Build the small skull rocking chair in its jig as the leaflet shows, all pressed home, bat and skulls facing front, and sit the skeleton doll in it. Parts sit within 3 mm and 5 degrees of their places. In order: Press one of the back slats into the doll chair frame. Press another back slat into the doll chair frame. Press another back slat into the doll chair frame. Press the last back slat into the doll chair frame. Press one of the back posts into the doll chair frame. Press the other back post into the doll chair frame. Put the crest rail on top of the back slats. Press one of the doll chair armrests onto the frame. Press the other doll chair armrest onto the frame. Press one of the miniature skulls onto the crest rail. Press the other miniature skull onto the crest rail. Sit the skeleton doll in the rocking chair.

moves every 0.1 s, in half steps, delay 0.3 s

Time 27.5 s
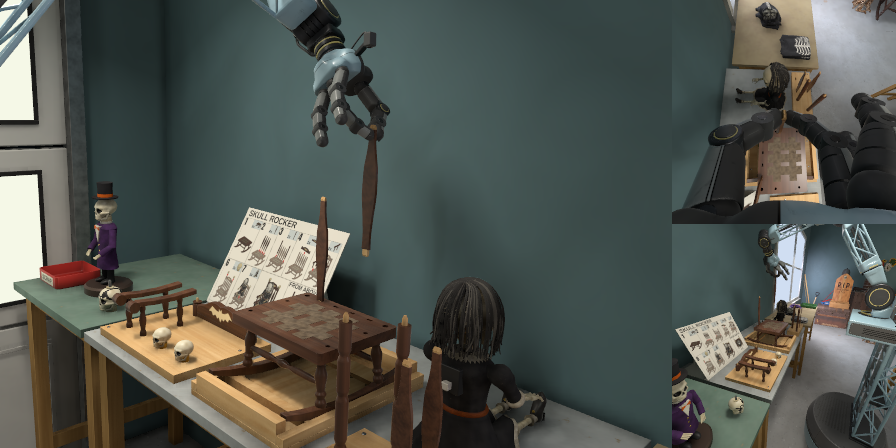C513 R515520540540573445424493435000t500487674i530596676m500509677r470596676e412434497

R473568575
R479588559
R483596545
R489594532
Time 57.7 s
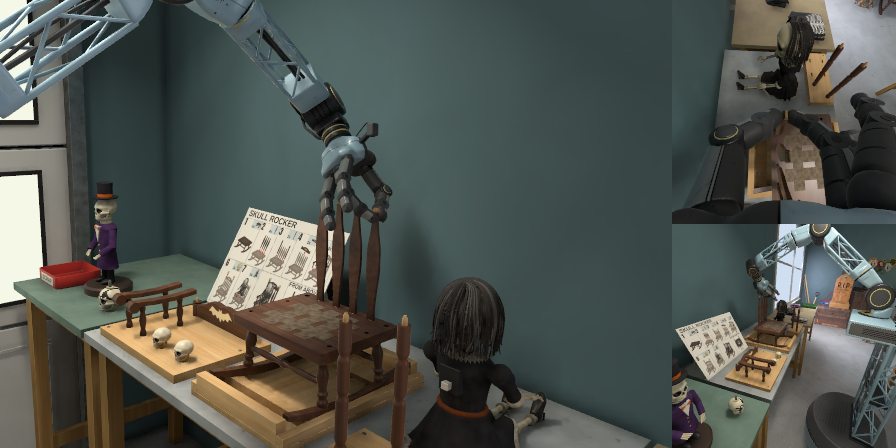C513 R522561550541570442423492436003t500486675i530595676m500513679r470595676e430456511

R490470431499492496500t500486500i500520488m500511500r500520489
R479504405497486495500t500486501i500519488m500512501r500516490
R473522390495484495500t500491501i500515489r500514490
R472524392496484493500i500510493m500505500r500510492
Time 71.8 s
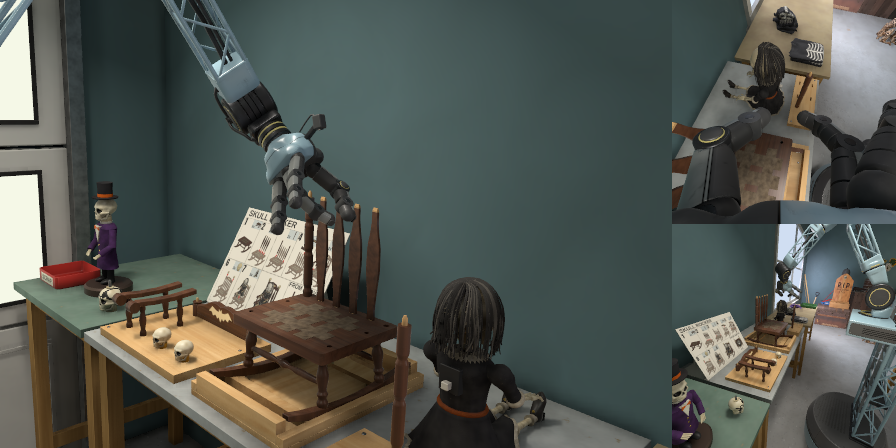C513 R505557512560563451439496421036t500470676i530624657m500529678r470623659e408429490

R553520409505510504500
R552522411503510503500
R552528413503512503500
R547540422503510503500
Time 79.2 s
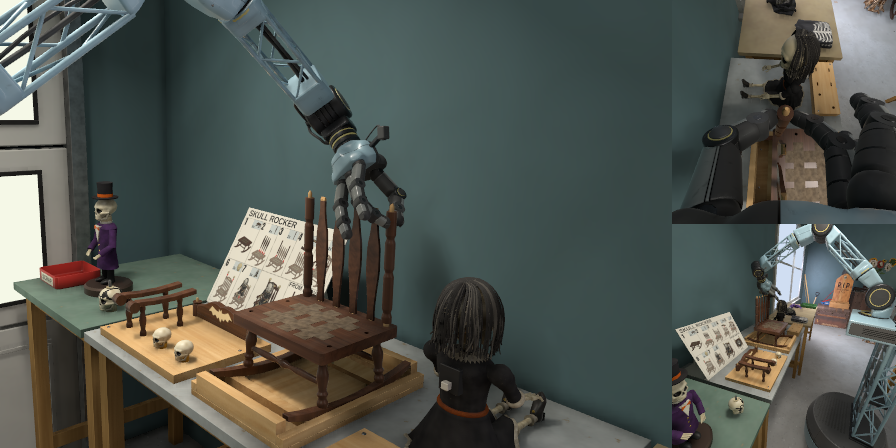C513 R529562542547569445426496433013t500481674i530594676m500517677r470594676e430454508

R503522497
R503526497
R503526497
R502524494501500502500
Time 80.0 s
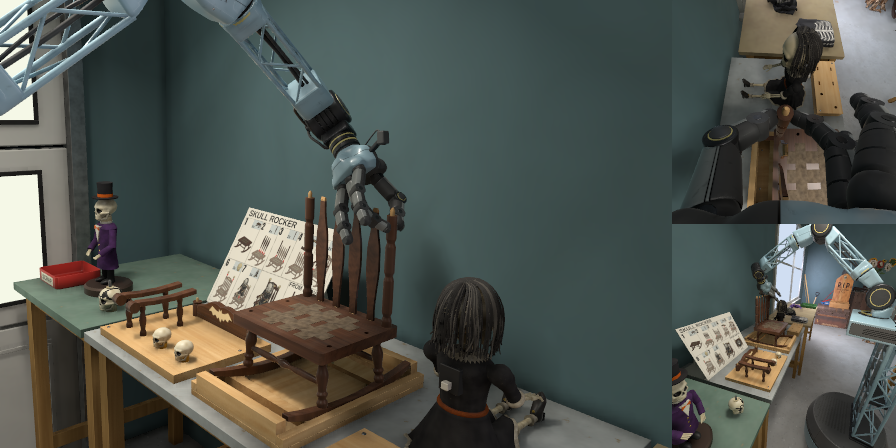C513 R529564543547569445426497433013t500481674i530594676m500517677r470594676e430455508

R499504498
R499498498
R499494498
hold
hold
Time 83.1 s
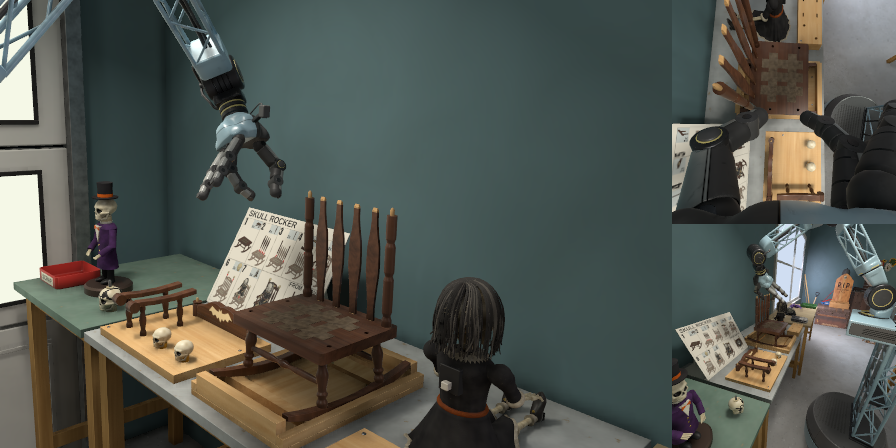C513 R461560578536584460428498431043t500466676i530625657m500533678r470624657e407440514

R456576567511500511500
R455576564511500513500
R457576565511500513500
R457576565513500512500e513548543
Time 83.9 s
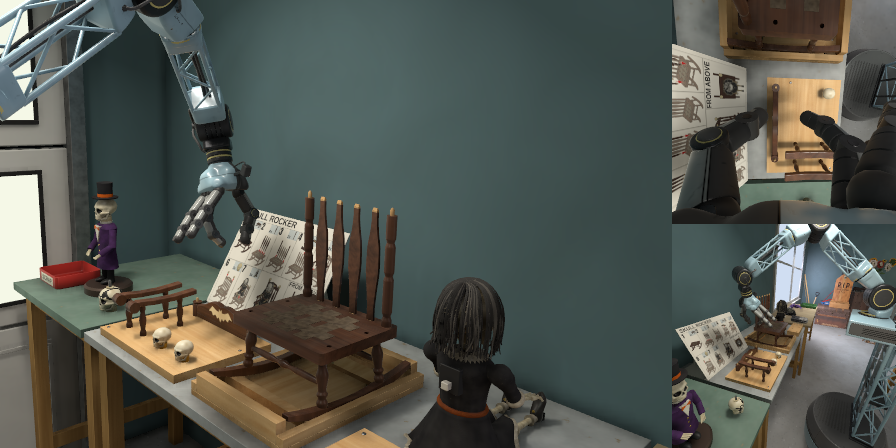C513 R441594607520594473427495431043t500466676i530625657m500533678r470624657e415462534

R491600516
R499592504
R502572499
R501548498
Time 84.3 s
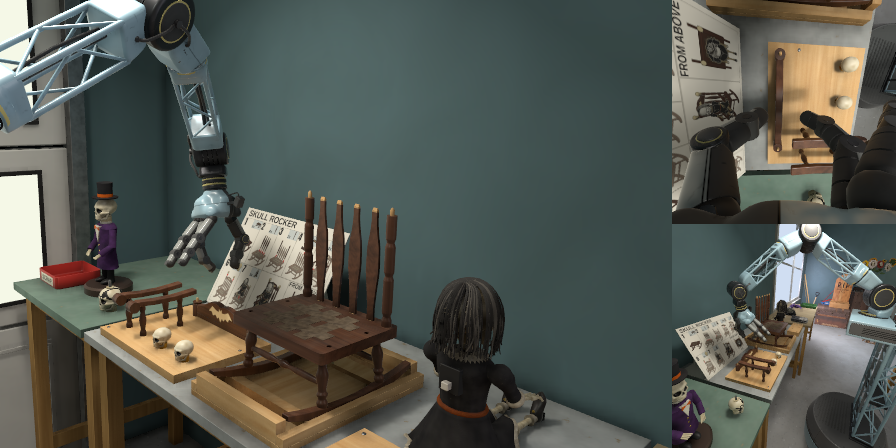C513 R435614617514596477428494431043t500466676i530625657m500533678r470624657e418476543

R500522500
hold
hold
hold
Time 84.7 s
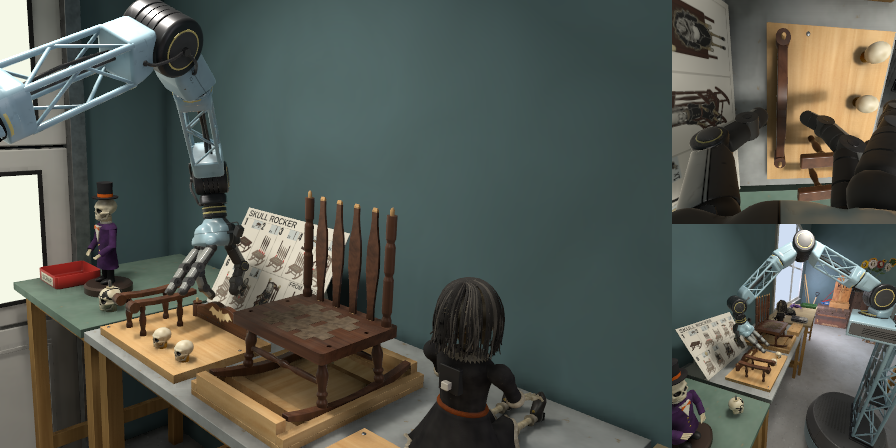C513 R435628617514596477428494431043t500466676i530625657m500533678r470624657e420483547

hold
R501514498t500503500m500497500
R501528498t500505500m500496500
R501540498m500496500e499522512
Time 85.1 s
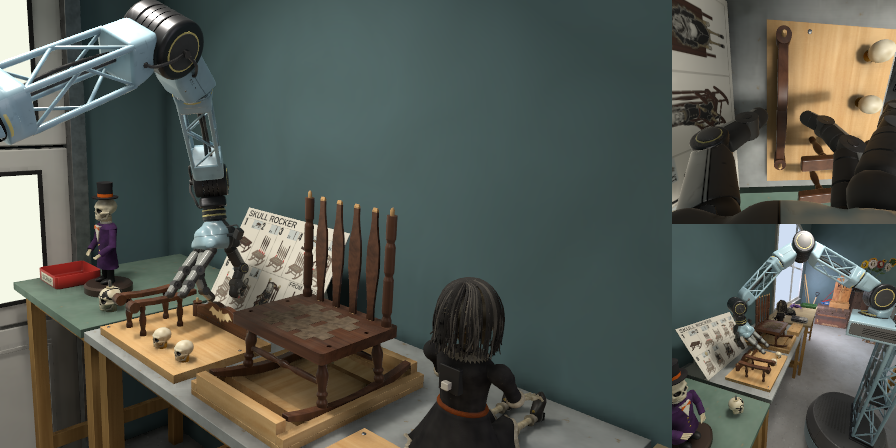C513 R435628617514596478428495431043t500466676i530625657m500533678r470624657e420483546

R500542500t500505500m500496500e498526514
R500536500t500505500m500496500e499522510
R501526498t500505500m500496500
R501514498t500505500m500496500
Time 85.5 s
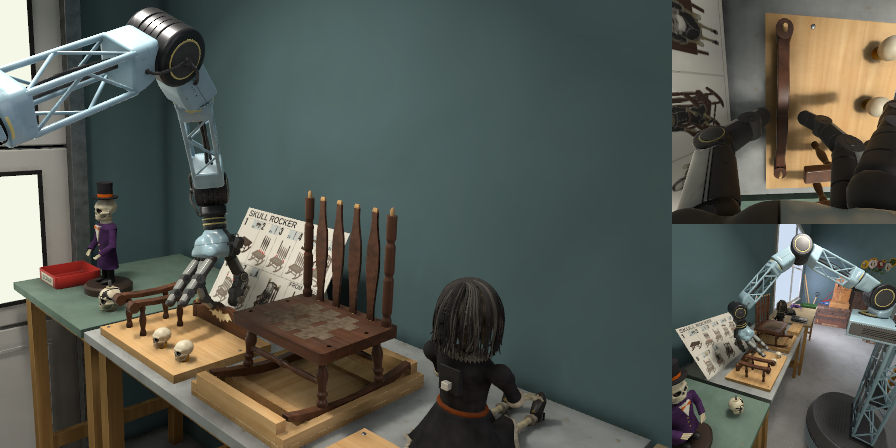C513 R435635617514596478428495431034t500471676i530625657m500528678r470624657e420488549

Rt500505500m500496500
Rt500505500m500496500
Rt500505500m500496500
Rt500505500m500496500
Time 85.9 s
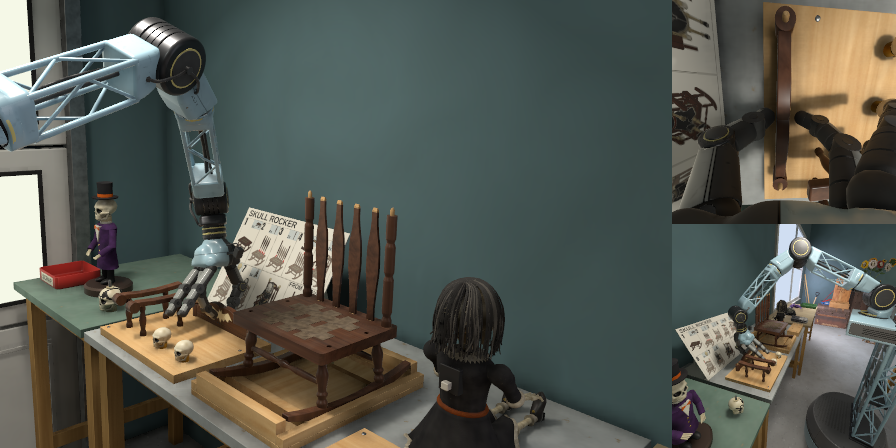C513 R435639616514596478428495431024t500476676i530625657m500524678r470624657e420491550

Rt500499500m500496500
Rt500498500m500496500
Rm500496500
Rm500495500
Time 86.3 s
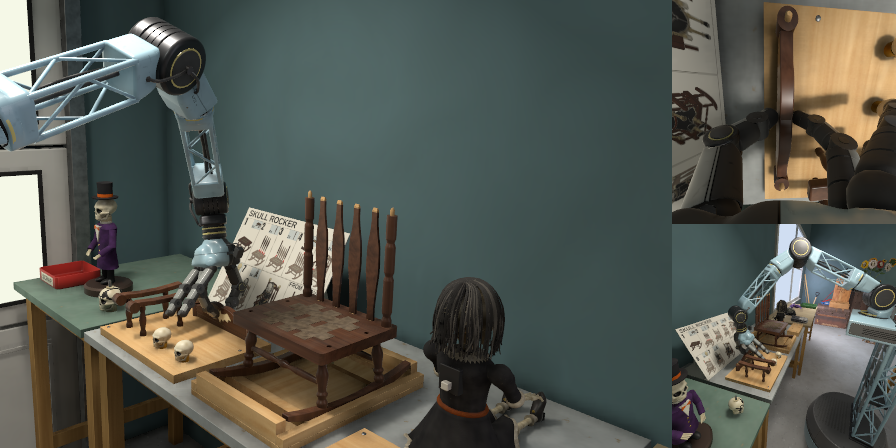C513 R435639616514596478428495431016t500480676i530625657m500519678r470624657e420490550

Rm500495500
Rt500506498i500499501m500492497r500499501
Rt500519492i500495504m500475487r500494505
Rt500530485i500493506m500460475r500493506
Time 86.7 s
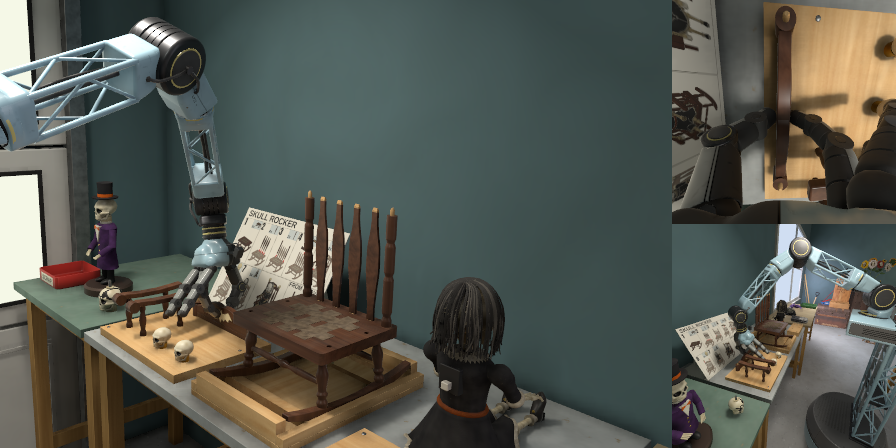C513 R435639616514596478428495431014t500477676i530625657m500515678r470624657e420490550

Rt500533483i500493506m500456471r500492506
Ri500492506r500492506
Ri500492506r500492506
Ri500492506r500492505
Ri500492505r500492505
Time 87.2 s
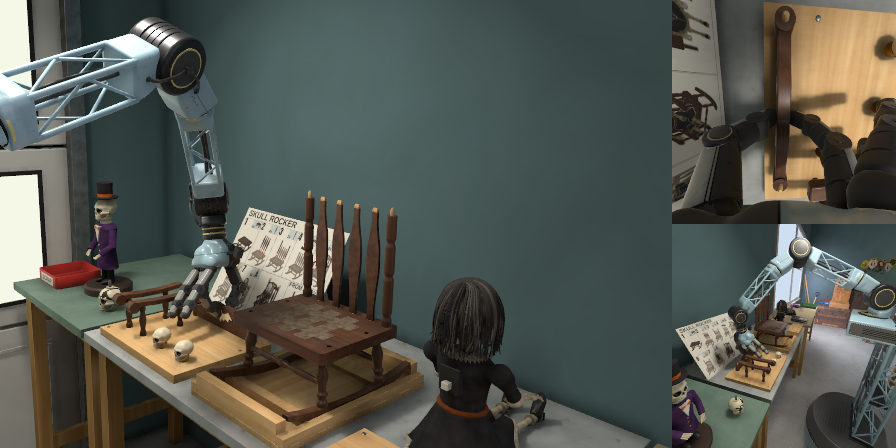C513 R435639616514596478428495431010t500481675i530618663m500514677r470617664e420491550

Ri500492505r500492505
R500496500r500492505
R500480500i500494503m500456471r500492505
R500458500
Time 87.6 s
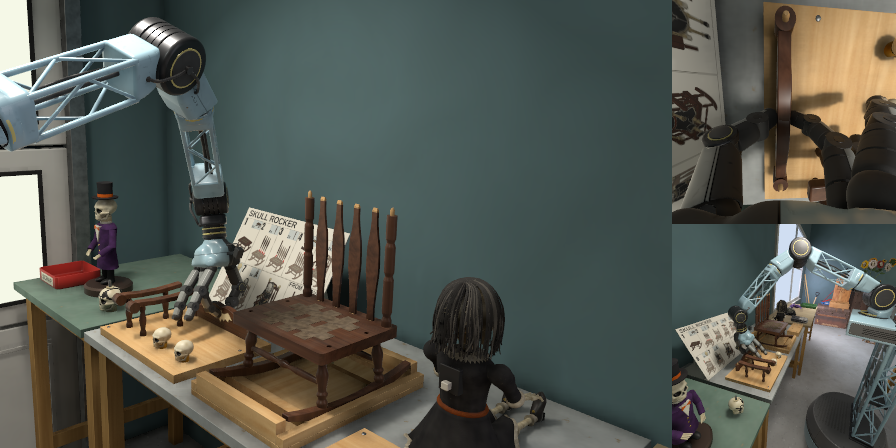C513 R435639616514596478428495431010t500481675i530608670m500514677r470607670e420490550

R501432496i500495502
R504416493i500495502r500499500
R513404483i500495502
R520402472
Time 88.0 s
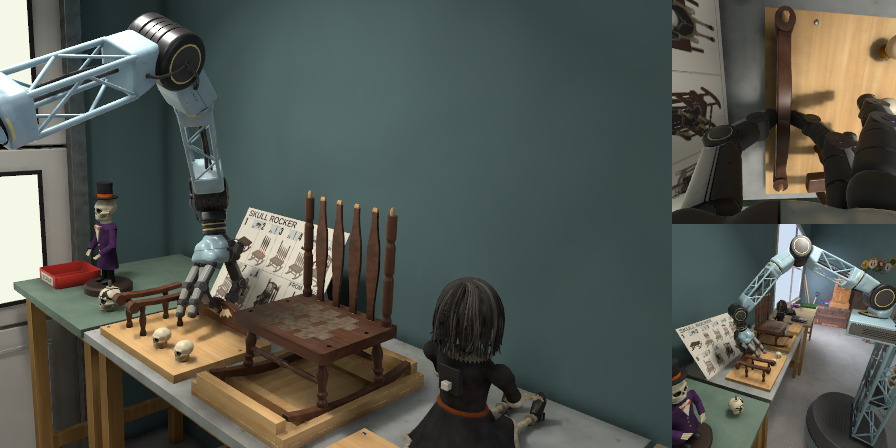C513 R435633616514596478428495431010t500481675i530601674m500514677r470599675e420485547

R527404464r500498501e500430448
R530408459499500502500e501434446
R531410457e502438442
R533410455e500440442
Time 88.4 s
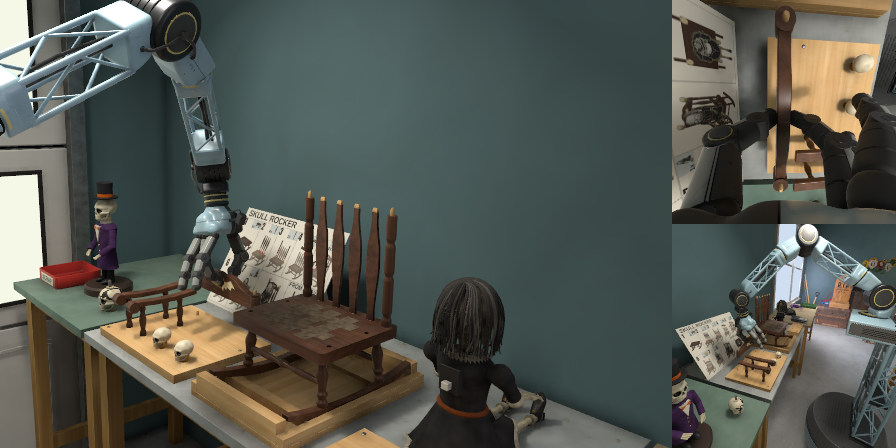C513 R438613612514597478428495431010t500481675i530596676m500514677r470598675e420470537

R533408457
R533408457
R533410457
R533410455
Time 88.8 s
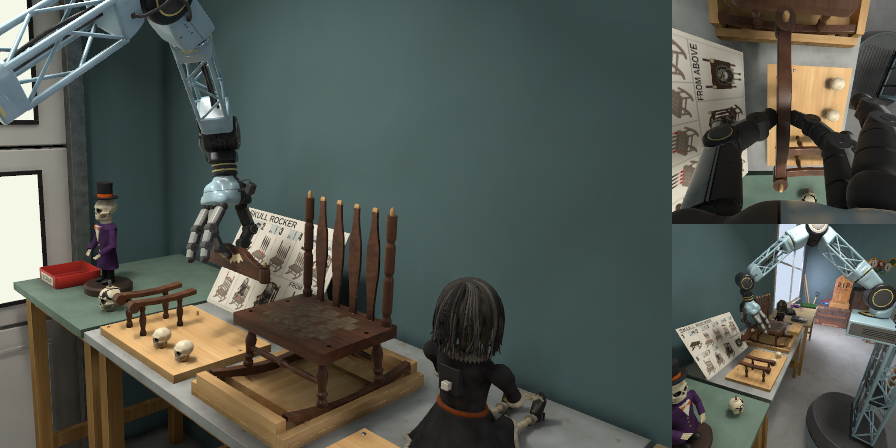C513 R445593603514597479428495431010t500481675i530595676m500514677r470596676e419456524

R533410457
R531410457
R533410457
R535410456498502501500
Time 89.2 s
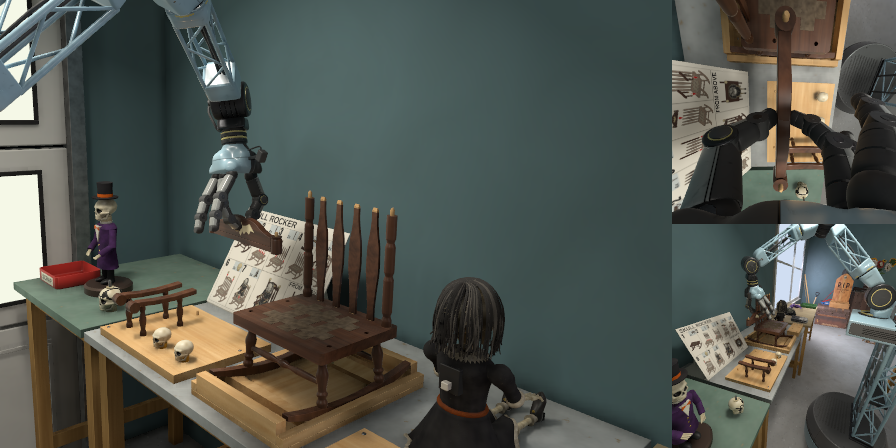C513 R452573593514597479428495431010t500481675i530595676m500514677r470596676e417445511

R540414455
R549422451
R561438446
R574454444
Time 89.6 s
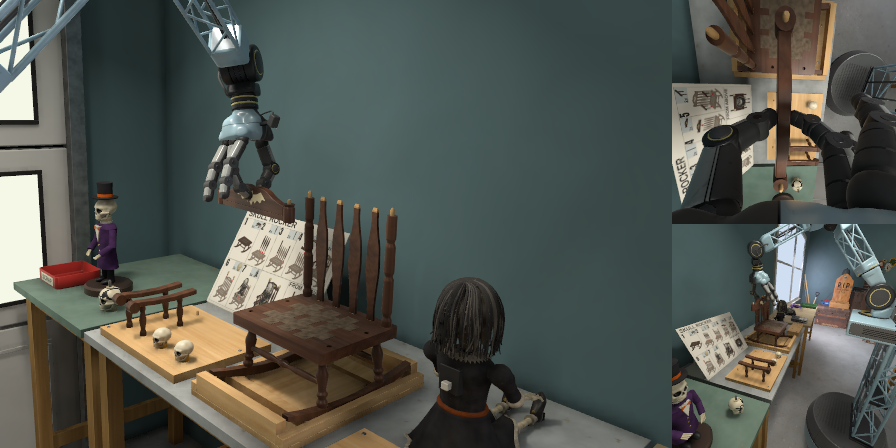C513 R459554584513597478428494431010t500481675i530595676m500514677r470596676e414436500

R584474447
R589490448
R591500449500500500500
R589502450
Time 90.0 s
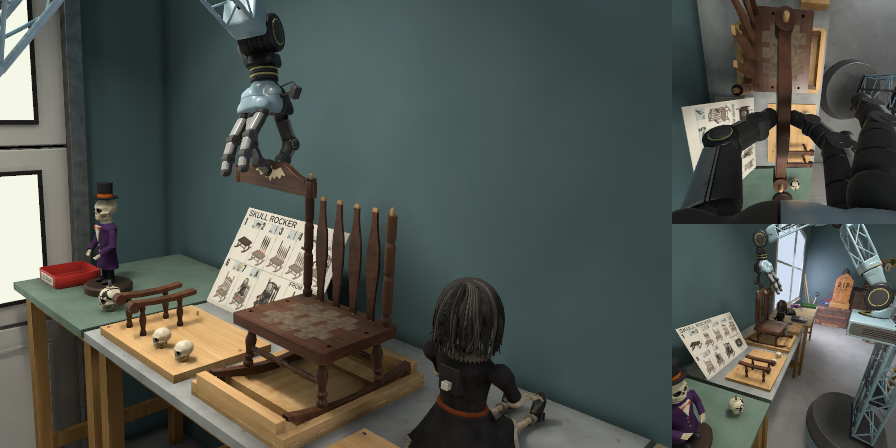C513 R473541572513597478428494431010t500481675i530595676m500514677r470596676e415434491

R579506456
R566508465
R549506474e515510498
R535506481
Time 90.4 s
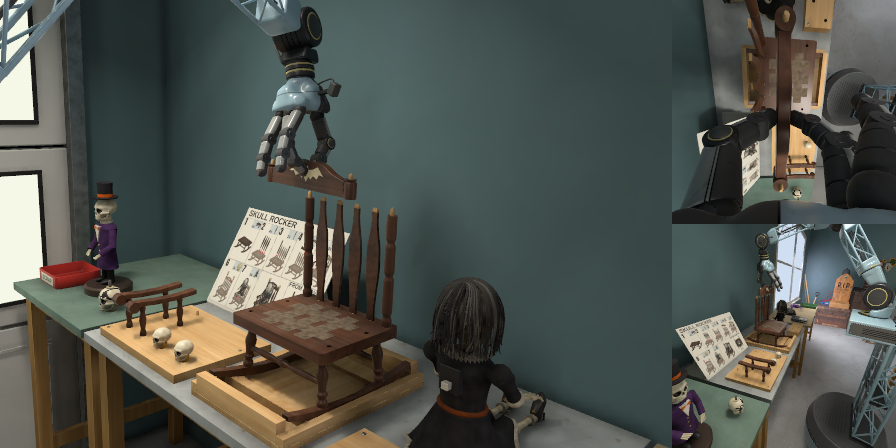C513 R493542561512597478428493431010t500481675i530595676m500514677r470596676e422437487

R517502490
R505500497
hold
hold
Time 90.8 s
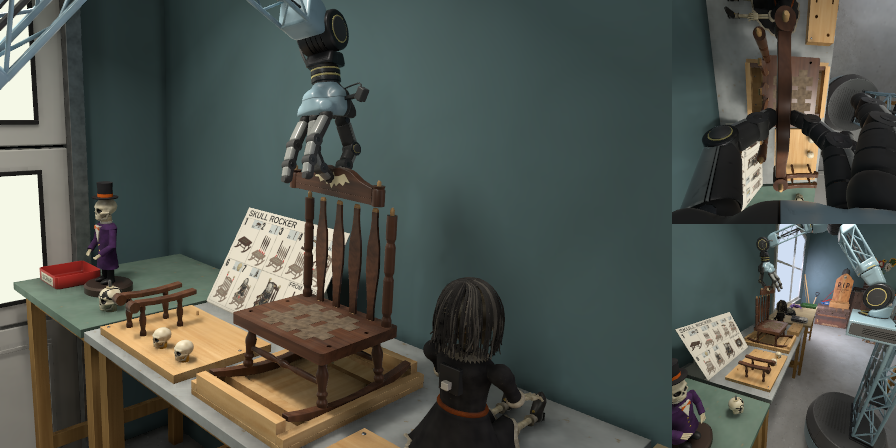C513 R502543556512597478428493431010t500481675i530595676m500514677r470596676e425439486

hold
hold
R513500514498500499500
R525502528498500501500
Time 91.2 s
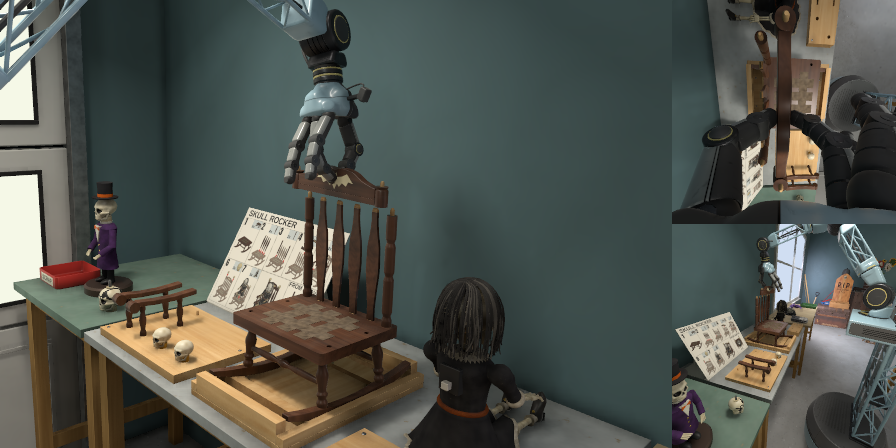C513 R503543556512597478428494431010t500481675i530595676m500514677r470596676e425439486

R531506531498500501500
R526504526498500499500
R513504514
R505508505
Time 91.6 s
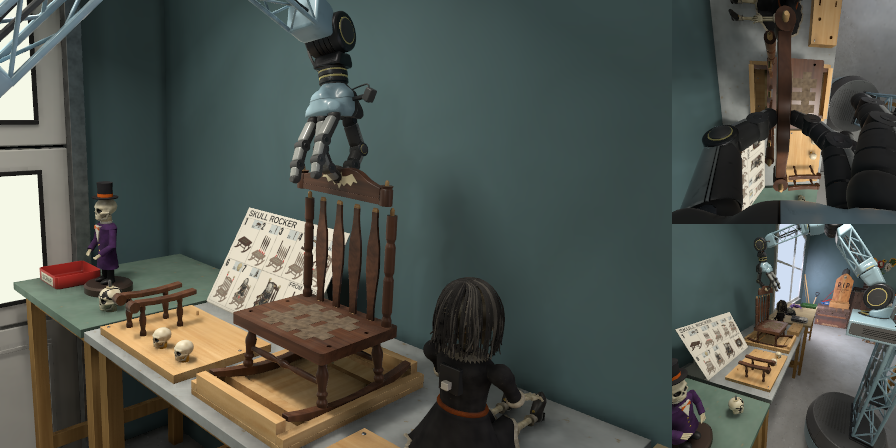C513 R507544561512596476428492431010t500481675i530595676m500514677r470596676e429444490

R501510498
R501506498
R500506500500500500500
R499508502
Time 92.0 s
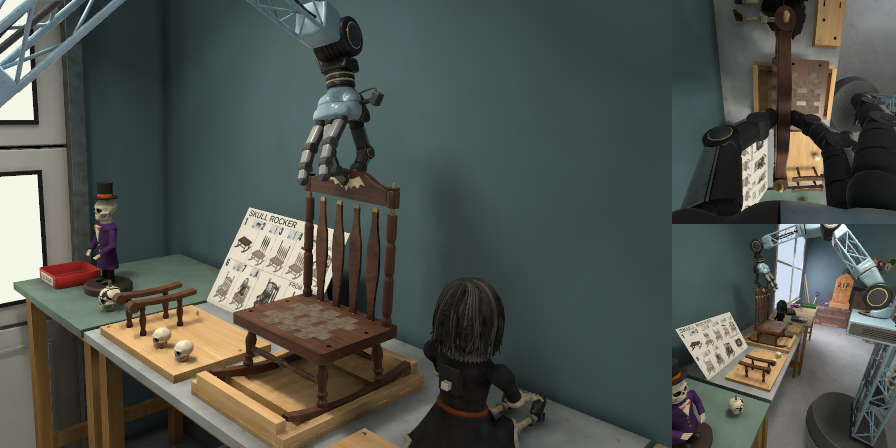C513 R509546563512596476428492431010t500481675i530595676m500514677r470596676e431446493

hold
hold
hold
hold
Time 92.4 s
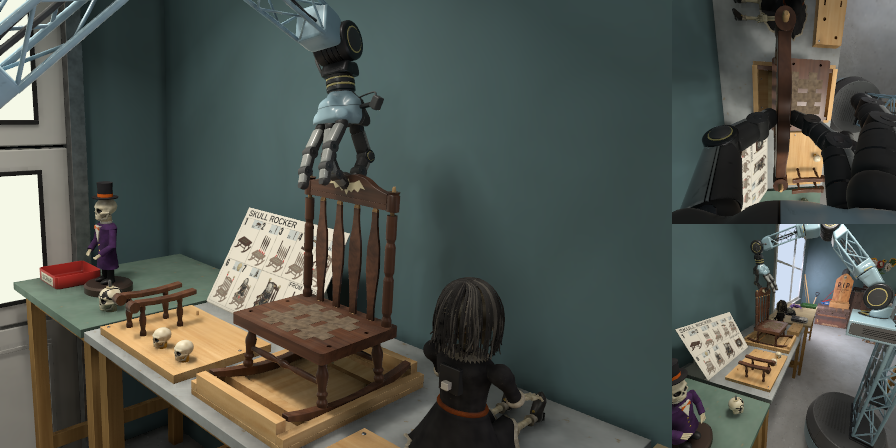C513 R509547563512596476428492431010t500481675i530595676m500514677r470596676e431447493

R500508500
R501518498
R501522498
R501518498
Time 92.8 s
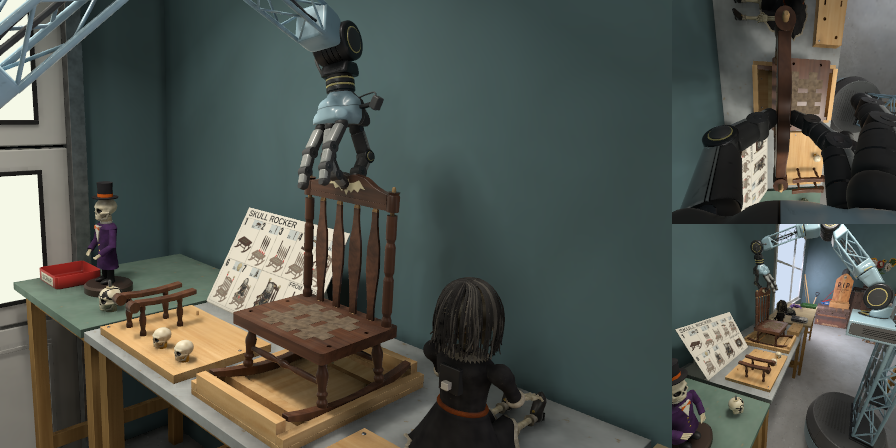C513 R509548563512596476428492431010t500481675i530595676m500514677r470596676e431447493

R501520498t500530485m500455470r500499500
hold
hold
hold
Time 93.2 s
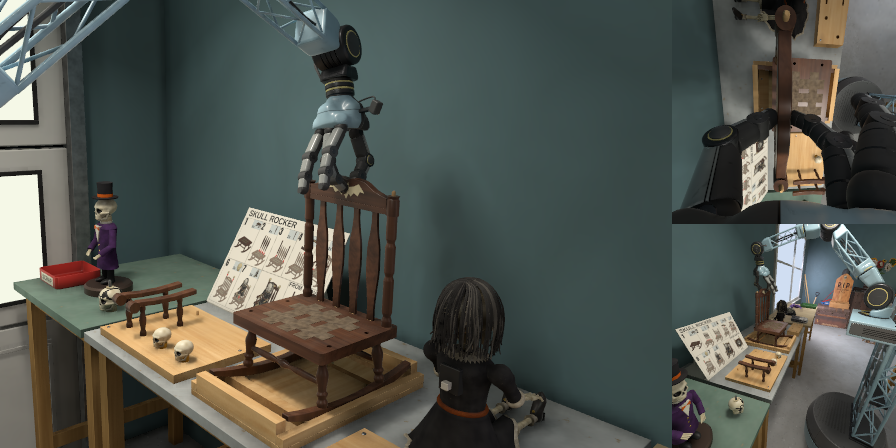C513 R509549563513596476428493431009t500481674i530595676m500514677r470595676e432447493

hold
R501510498t500516493m500475488
R500504500t500499500m500499500
R500502500m500499500
Rm500499500
Rt500500499m500500499
Rt500499500
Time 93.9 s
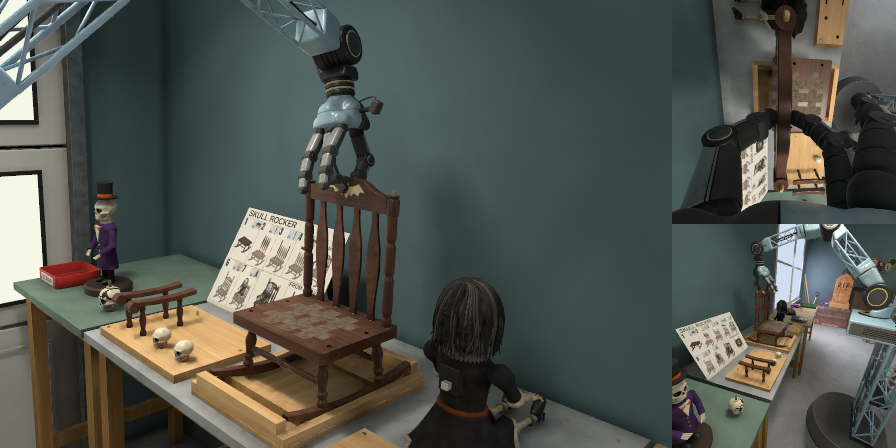C513 R509549563512596476428492431013t500479675i530595676m500516678r470595676e432447493

R500500500t500495500i500502499m500504499r500502499
R500494500t500489501i500514492m500512500r500515492
R498482499t500485501i500517491m500516501r500517491
R498466499t500490501i500516490m500512501r500516490
R498442499t500495501i500514490m500505501r500516489
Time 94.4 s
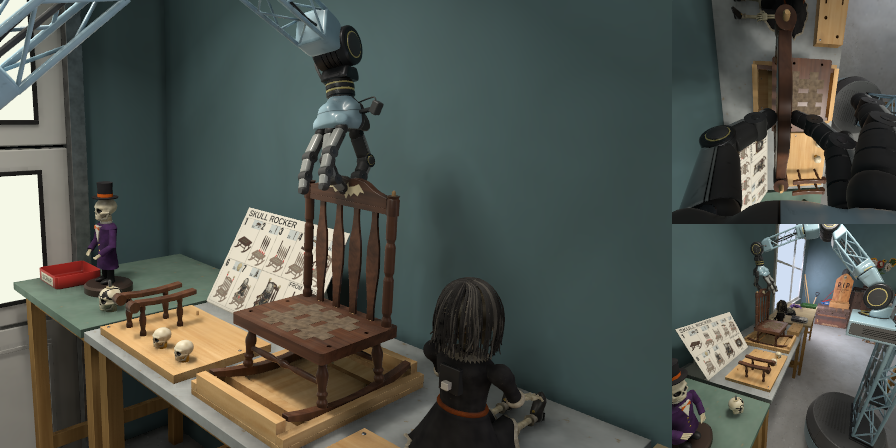C513 R509549563512596476428492431018t500477675i530596675m500518677r470596676e432447493

R493426502499498498500t500500501i500512491r500513490
R468438510495490488500r500509492
R442460521491482481500t500501500i500506496
R423484528488478476500r500505496
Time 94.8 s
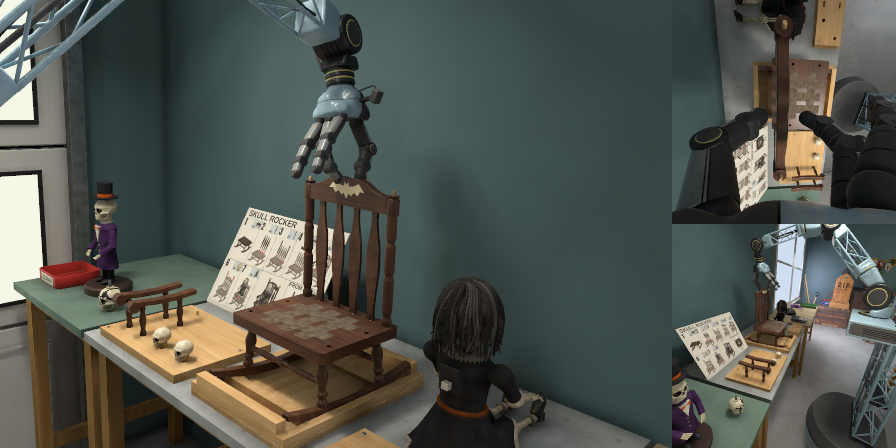C513 R508540563512596476428492431043t500465676i530616663m500532678r470618663e428444492

R423500530487478473500i500501499r500503497
R423508528487478471500
R423510530487476471500i500502498r500505496
R421508530487476473500i500504497r500505496
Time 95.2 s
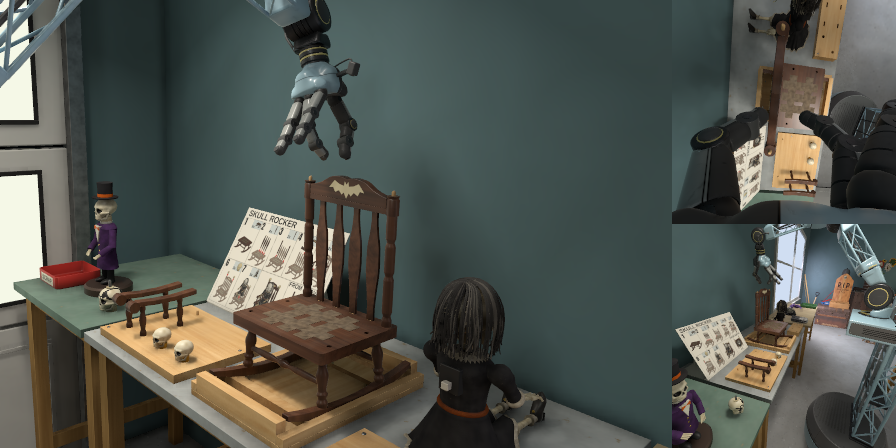C513 R496532567530591473437497422042t500466676i530624658m500531678r470621661e414434493

R423508528489478474500
R423512528489476474500i500502498r500503497
R420520527488474476500
R418528527489472478500
